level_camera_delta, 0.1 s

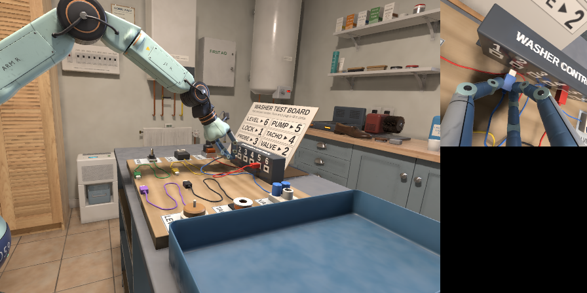R 47 213 858, 51 83 21, 42 -3 -91, 10, tips 0 -27 146, 6 2 146, -4 2 147. Base. Camera 1116, 1 21 98, 100 -5 0

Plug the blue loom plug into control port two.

R506502501501502494512t500522490i473485477m527484475
